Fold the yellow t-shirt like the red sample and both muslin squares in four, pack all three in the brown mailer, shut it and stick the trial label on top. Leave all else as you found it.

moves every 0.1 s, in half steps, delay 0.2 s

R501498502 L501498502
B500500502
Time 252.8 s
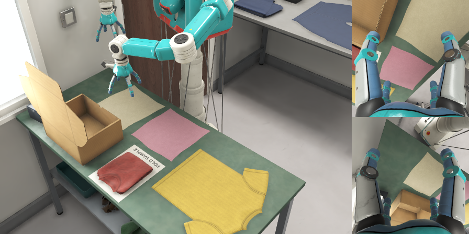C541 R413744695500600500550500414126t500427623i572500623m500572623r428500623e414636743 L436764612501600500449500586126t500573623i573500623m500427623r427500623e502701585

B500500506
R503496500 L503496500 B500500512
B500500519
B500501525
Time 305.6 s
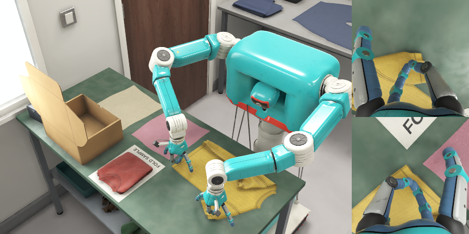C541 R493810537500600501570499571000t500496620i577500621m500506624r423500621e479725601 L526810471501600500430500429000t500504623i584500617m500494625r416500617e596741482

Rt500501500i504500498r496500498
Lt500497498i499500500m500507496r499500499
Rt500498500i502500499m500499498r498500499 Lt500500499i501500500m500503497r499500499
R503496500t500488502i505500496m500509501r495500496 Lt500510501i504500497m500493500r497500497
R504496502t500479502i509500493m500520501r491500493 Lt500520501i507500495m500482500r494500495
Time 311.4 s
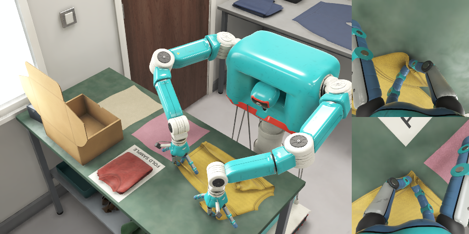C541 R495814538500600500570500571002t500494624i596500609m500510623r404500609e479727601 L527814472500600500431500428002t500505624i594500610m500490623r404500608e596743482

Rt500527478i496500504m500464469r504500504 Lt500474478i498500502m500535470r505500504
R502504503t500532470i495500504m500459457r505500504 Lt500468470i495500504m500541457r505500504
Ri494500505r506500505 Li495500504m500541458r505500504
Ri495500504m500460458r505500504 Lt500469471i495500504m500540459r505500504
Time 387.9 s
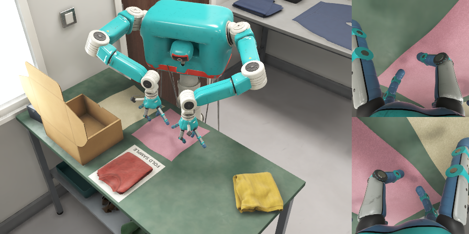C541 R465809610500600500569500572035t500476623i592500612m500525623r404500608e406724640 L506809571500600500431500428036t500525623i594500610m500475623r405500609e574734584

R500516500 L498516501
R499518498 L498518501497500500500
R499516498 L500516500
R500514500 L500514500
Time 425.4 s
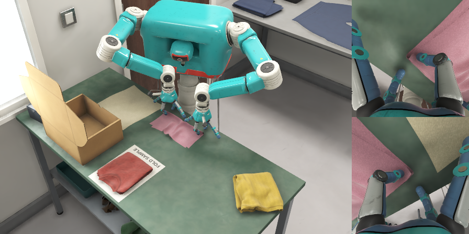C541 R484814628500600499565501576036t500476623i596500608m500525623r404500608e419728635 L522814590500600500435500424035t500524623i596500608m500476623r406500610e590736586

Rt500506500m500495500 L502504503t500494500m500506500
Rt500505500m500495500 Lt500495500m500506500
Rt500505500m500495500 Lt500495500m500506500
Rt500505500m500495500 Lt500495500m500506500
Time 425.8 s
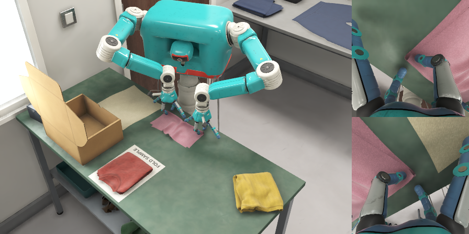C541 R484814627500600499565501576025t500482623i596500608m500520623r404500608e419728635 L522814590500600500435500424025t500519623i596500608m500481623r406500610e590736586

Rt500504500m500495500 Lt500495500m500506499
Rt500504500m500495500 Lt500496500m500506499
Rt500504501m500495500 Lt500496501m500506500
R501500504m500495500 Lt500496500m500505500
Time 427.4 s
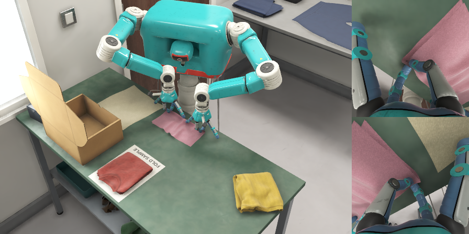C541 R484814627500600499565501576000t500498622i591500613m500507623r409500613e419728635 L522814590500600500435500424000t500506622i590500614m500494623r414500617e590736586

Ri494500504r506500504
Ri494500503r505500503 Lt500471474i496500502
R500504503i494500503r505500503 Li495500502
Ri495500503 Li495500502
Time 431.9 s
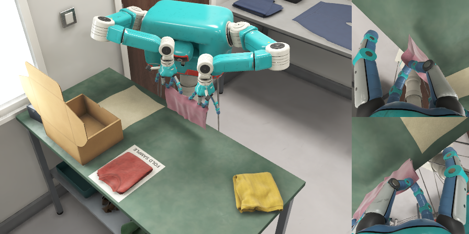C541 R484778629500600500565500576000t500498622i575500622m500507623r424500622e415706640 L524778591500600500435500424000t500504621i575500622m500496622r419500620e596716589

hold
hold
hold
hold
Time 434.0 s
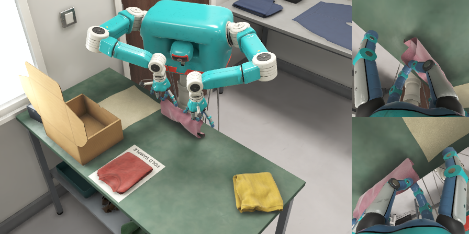C541 R478792622509599510565487575000t500498622i575500622m500507623r424500622e407719640 L518792584510599510436514425000t500504621i575500622m500496622r419500620e584725585

R475528478505500494500 L478526476505500494500
R475528478507500495500 L477526477505500494500
R475528478507500495500 L479526478504500495500
R475526478507500495500 L478524476504500495500
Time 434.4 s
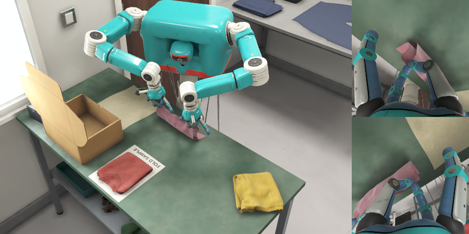C541 R473798617514598514564481574000t500498622i575500622m500507623r424500622e404725642 L513799579514598515436520426000t500504621i575500622m500496622r419500620e575729584

R475524478507500495500 L479520478505500494500
R478524479505500494500 L479520478505500494500
R479522481504500495500 L482520478504500495500
R480520482505500497500 L483518480504500495500
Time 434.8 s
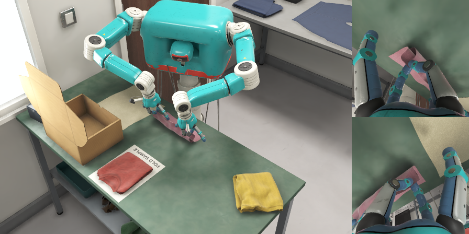C541 R468804612517597519563474573000t500498622i575500622m500507623r424500622e402730642 L508804574518597519437526426000t500504621i575500622m500496622r419500620e566734584

R480518482505498497500 L483514483504500495500
R481516484505498497500 L483514483504500495500
R484514487505500497500 L486512483502500496500
R485512489503500498500 L488510486502500496500
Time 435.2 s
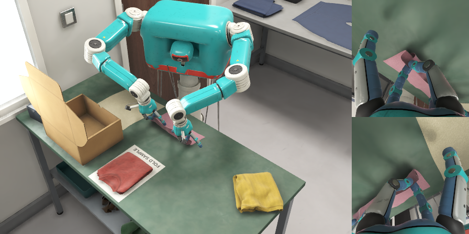C541 R464808607521595522562470572000t500498622i575500622m500507623r424500622e401735643 L504808569522595523439531428000t500504621i575500622m500496622r419500620e557738585

R486510490503500498500 L490508490
R487508492 L494506492500500497500
R492504496502500499500 L497502495
hold
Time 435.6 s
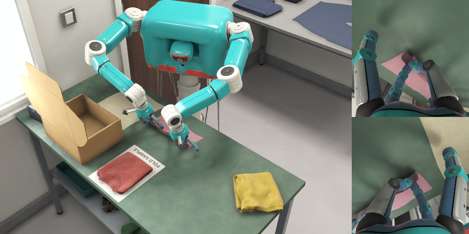C541 R461811605523594525561466571000t500498622i575500622m500507623r424500622e402738643 L501811566524594524439534428000t500504621i575500622m500496622r418500620e549741587

hold
Rm500460457 Lm500537459r496500498
Rt500518484i506500497m500470472r495500498 L502498499500502500500t500482485i506500497m500528473
Rt500496496i514500492m500495492r487500493 Lt500503497i514500492m500503493r492500494
R498500501t500480501m500515500r485500490 L501496502t500518502i514500492m500482501r489500492
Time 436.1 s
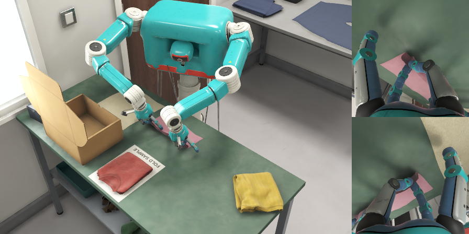C541 R460811604524594525561465571000t500498622i575500622m500507623r424500622e402739643 L500811566524594525439534428000t500504621i575500622m500496622r418500619e548742588

Rt500478502i515500490m500519501r486500490 Lt500521502i511500493m500478501r490500492
R498498501498500501500t500479503i511500492m500522503 L498494501t500520503i510500493m500477503r492500493
Rt500491501m500511501r493500495 L497494500t500508501i508500494m500488502
R499494498497500502500t500499500m500504500 L497490500498500504500t500501500m500497501
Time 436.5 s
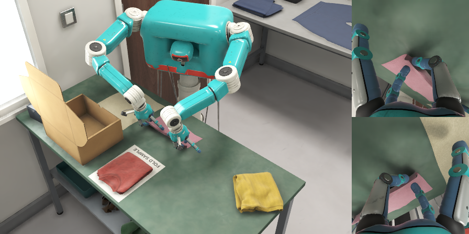C541 R460811604524594525561465571018t500483622i589500614m500514622r410500614e402739643 L501811566524594525439535429018t500518622i588500615m500486621r408500612e548742588

R498486497495498503500 L496482498495498506500t500498500
R495474496492496506500m500499500 L495474496492496506500
R494464495490494507500 L492464496490494507500
R494460495490494507500 L494458495490492507500
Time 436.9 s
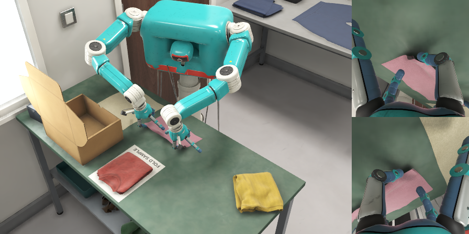C541 R460810603522595523561468572038t500474623i596500608m500526623r404500609e402737643 L500810565522595523439532428037t500525623i596500609m500474623r404500609e549740587

R498458497489488508500 L500458500490486507500
R502460499487480506500 L504460509489480508500
R504462499487476506500 L510462517487478509500
R506462498489476508500 L516462526487476509500
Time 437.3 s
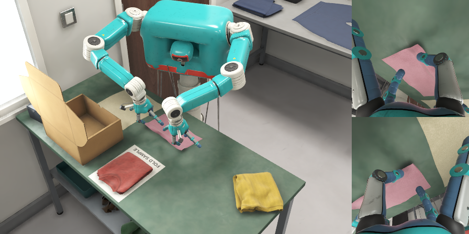C541 R458802602515597517558477578036t500475623i596500608m500525623r405500610e401731643 L498802564516597517443523422036t500525623i596500609m500475623r404500608e554735586

R508462497487476509500 L521460534489476508500
R509462499489476508500 L525462539489476508500
R509462499489476508500e509468499 L527464542489476508500
R508464497489478505500e509470499 L528464544490478507500
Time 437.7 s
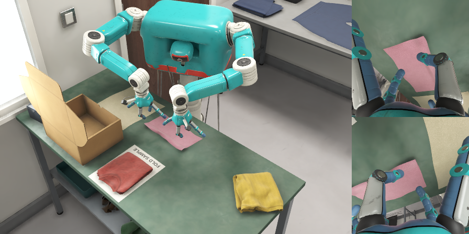C541 R459795601507599509544488589036t500475623i596500608m500525623r405500610e402724643 L501794569507599510456512411036t500525623i596500609m500475623r404500608e566728584

R509466499491480504500 L529466545492480506500
R509472499492484506500 L528470544493484505500
R506480498493490505500 L518480526495490503500
hold
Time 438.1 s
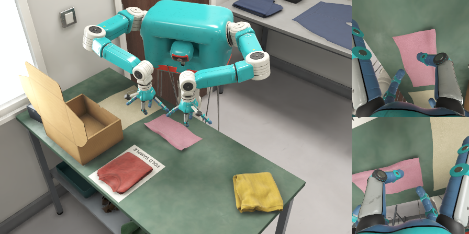C541 R461787600502600502528497596036t500475623i596500608m500525623r405500610e403718643 L507787578501600502472502404036t500525623i596500609m500475623r404500608e578722584

hold
hold
hold
Lt500507502i497500502m500493502r503500503
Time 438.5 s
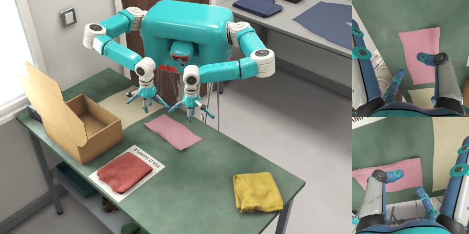C541 R461785600500600499524501597036t500475623i596500608m500525623r405500610e404716642 L510785581500600500476500403036t500525623i596500609m500475623r404500608e581720585

Lt500522505i490500508m500478504r510500508
Lt500536503i482500512m500462503r518500513
Lt500537499i480500512m500459498r520500512
Lt500529495r516500508
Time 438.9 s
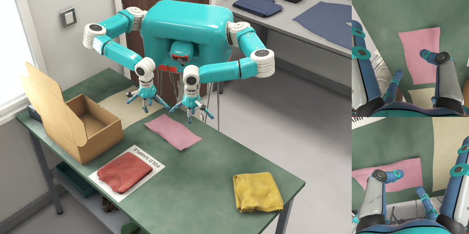C541 R461785600500600500524501597036t500475623i596500608m500525623r405500610e404716642 L510785581500600500476500403060t500538627i591500613m500464626r409500612e581721585

Lt500516496r509500504
hold
Lm500497499
Rm500500501
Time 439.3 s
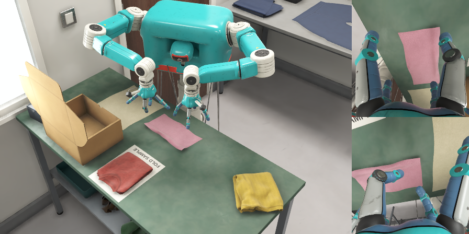C541 R461785600500600500524501597036t500475623i596500608m500525623r405500610e404716642 L510785581500600500476500403126t500572623i574500623m500429624r426500622e581721585

Rt500493503i497500503m500507503r502500502
Rt500478505i489500508m500522505r509500507
Rt500464503i481500512m500538502r517500511
Rt500460498i480500512m500541498r520500512
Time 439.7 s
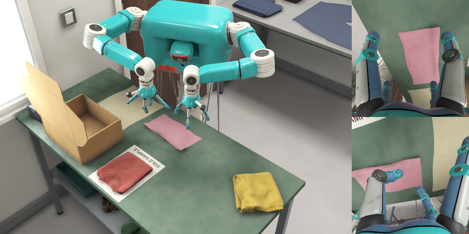C541 R461785600500600500524501597043t500472625i595500610m500528625r406500610e404716642 L510785581500600500476500403126t500573623i573500623m500427623r427500623e581721585

Ri485500508r515500508
Rt500485496i492500504m500516496
hold
hold
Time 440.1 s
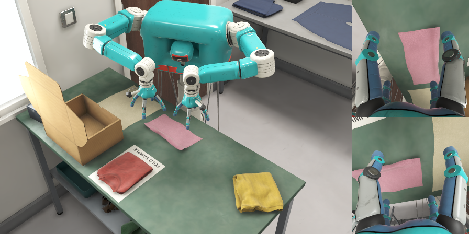C541 R461785600500600500524501597125t500430625i575500622m500569625r425500622e404716642 L510785581500600500476500403126t500573623i573500623m500427623r427500623e581721585

R500498497t500504499i495500500m500497499r505500500 L503498508t500495500i495500500m500504500r505500500
R500500493500498500500t500512499i487500500m500489499r513500500 L504500512500498500500t500487500i487500500m500512500r513500500
R501504492 L504500517
R502504489500496500500t500510500i489500500m500490500r510500500 L505502518502498499500t500490499i490500499m500511499r511500499
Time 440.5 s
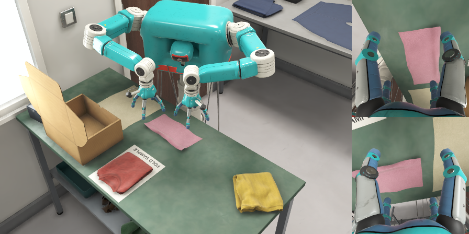C541 R461785599500600500524501597126t500430623i570500623m500570624r430500624e404716642 L510785582500600500476500403126t500570623i570500624m500430624r430500623e581721585

R502504486t500507500i489500500m500489500r511500500 L505504521502496499500t500494500i490500500m500510500r511500500
R502506486500496500500t500506500i488500500m500488500r511500500 L506504523500496500500t500495500i489500500m500511500r512500500e498494501
R504508485498496501500t500505500i489500500m500489500r511500500 L506504525500496500500t500495500i488500500m500512500r513500500
R505508482498496501500t500505500i489500500m500489500r511500500 L506506525500496500500t500494500i489500500m500511500r512500500
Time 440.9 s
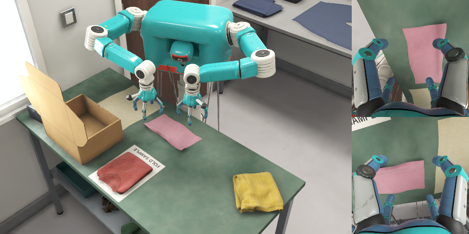C541 R461787596500600500521500598100t500443623i556500623m500556623r444500624e406718641 L511786586500600501479501402100t500558623i556500623m500444623r445500623e582721585

R505508482500494500500t500507500i488500500m500488500r511500500 L506510525502496499500t500493500i489500500m500512500r512500500
R506510484500494500500t500508500i488500500m500488500r511500500 L503510525502494499500t500492500i488500500m500512500r512500500
R508510484498494501500t500509500i489500500m500488500r512500500 L500510524500494500500t500491500i489500500m500512500r506500500
R511512485498494501500t500509500i495500500m500495500r505500500 L498512526500496500500t500491500i495500500m500505500r505500500
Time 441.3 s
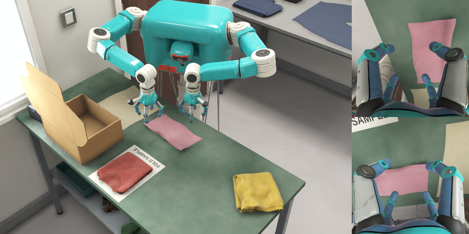C541 R462789592499600500517500598080t500450623i542500623m500543623r457500624e409720639 L512789591501600501482501402080t500550623i543500623m500457623r459500623e582720585

R514512485t500510500i496500500m500495500r505500500 L496514522500496500500t500490500i495500500m500505500r504500500
R514514485500496500500t500503500i494500499m500494499r506500499 L492514520502494499500t500497500i494500499m500506499r505500500
R514514485498494501500t500513497i477500493m500477493r523500493 L491516519502494499500t500486497i477500493m500523493r522500494
R516516488t500505500i499500500m500499500r501500500 L490516517t500495500i499500500m500501500r501500500
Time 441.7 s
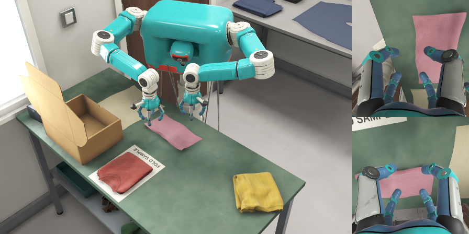C541 R465793588499600499514501599061t500461623i535500623m500535623r465500624e413723637 L511792595501600501486501401060t500539623i535500623m500465623r465500623e580722584

R515516490498496501500 L490518517499496498500t500487497i487500496m500513496r514500495
R516516488500496500500 L488518518t500501501i510500503m500489503r490500502
R516516488500496500500i506500501 L489518515500496500500t500502501i508500502r492500502
R515516490r498500500 L489520515500496500500
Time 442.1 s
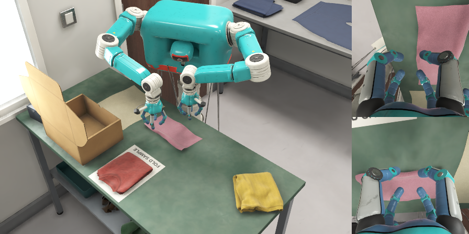C541 R468797585498600499510502599049t500467623i529500623m500529623r470500623e417726636 L509796599502600502489502401039t500529622i523500621m500477621r477500621e577725584

R515514490498498501500 L492520516500496500500
R513514491498496501500 L489518515500496500500
R514514492 L490518514
R513514494500498500500 L491518511500498500500
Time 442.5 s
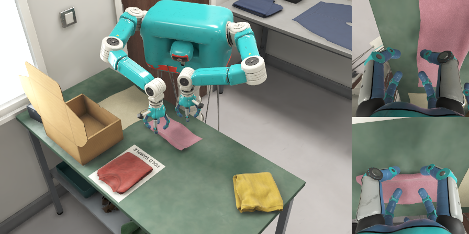C541 R471801583498600498508502600053t500466623i533500623m500533623r467500623e422729634 L506801602503600502492502400052t500533623i532500623m500467623r467500623e573728583

R511512495500498500500 L492514510500496500500
R511510495498498501500 L492512510
R509508496498498501500 L492512510
R507506495 L496510508502498499500
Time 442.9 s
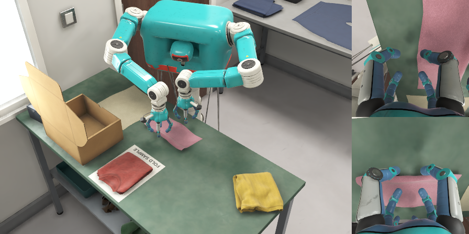C541 R474804581498600498506502600053t500466623i533500623m500533623r467500623e426732633 L504805604503600502494502400052t500533623i533500623m500467623r467500623e570731583

R504502499 L498504504
L500500503500500500500
hold
hold
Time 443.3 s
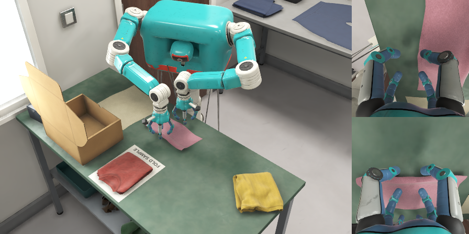C541 R475806580497600498505502600053t500466623i533500623m500533623r467500623e429733633 L503807605503600503495503400052t500533623i533500623m500467623r467500623e568733584

R500498500
R500508500 L500504500
R501518502500498500500 L500512500
R501524502 L500520500
R501526502 L498522501
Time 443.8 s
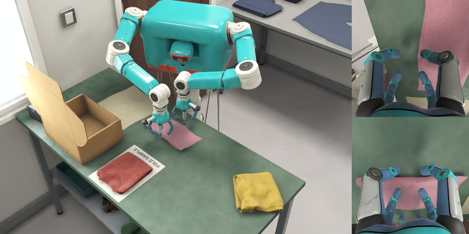C541 R475807580497600498505502600053t500466623i533500623m500533623r467500623e429734633 L503808605503600503495503400052t500533623i533500623m500467623r467500623e568734584

R501526502 L498520501498500501500
R501522502 L500516500
R501514502 L500510500
L500506500
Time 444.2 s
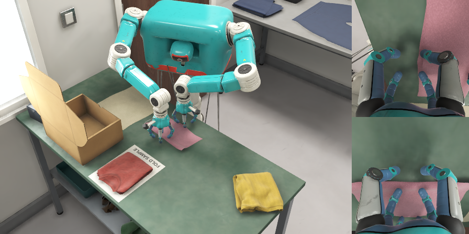C541 R475813580497600498505502600053t500466623i533500623m500533623r467500623e430737633 L503813605503600502495502400052t500533623i533500623m500467623r467500623e567737584

R498506501
R498504501m500501501 L503506500t500501500
Rr499500501 L503504500
R498504501498500501500 Lr498500501
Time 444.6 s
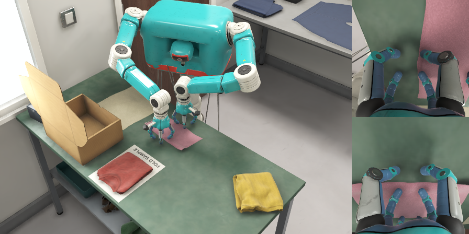C541 R475814580498600498504502600053t500466623i533500623m500533623r467500623e431738633 L503814605502600501495502400052t500532623i533500623m500467623r468500623e567738584

hold
Rm500502501
R498502501r498500501
Lt500502501r498500501
hold
hold
Lr497500502
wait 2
R501504502t500505500i495500500m500495500r505500500 L502504499t500495500i494500500m500505500r504500501
L499504498r505500500
